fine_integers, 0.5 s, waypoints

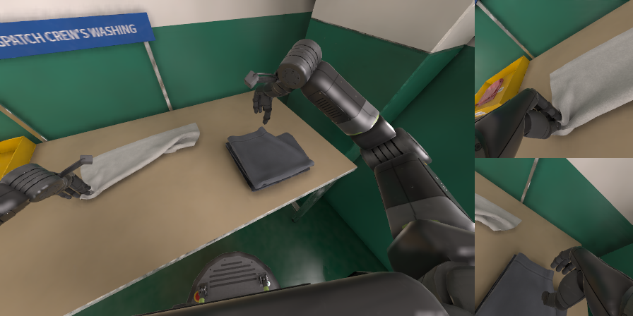R 543 -159 222, 0 0 -100, 99 17 0, 49, tips 15 15 125, 21 79 126, 4 79 126, -13 80 122, -28 82 109. L 438 493 31, 1 0 -100, -74 -68 0, 0, tips 14 -38 125, 22 -53 126, 4 -52 126, -12 -47 122, -28 -49 109. Base. Head -8 48. Camera 98 -9 556, 62 -9 -78, -14 -99 1
54266,-15853,22231,-20176,-23995,-10,4916,1503,1477,12456,2081,7883,12570,384,7903,12558,-1263,7965,12159,-2803,8174,10922,43751,49300,3094,-28725,12651,-81,0,1371,-3820,12540,2158,-5255,12632,410,-5165,12605,-1225,-4685,12187,-2792,-4923,10872,0,0,0,-1390,8366

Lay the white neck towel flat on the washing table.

54239,-15843,22256,-20180,-23995,-34,4918,1511,1477,12455,2078,7900,12571,387,7909,12556,-1260,7950,12161,-2797,8191,10920,37606,50485,2766,-28997,12092,-38,0,1892,-7527,10747,1890,-3068,11614,487,-4061,12007,-1224,-4753,12184,-2785,-4969,10920,-10,-6,1,-1381,8362
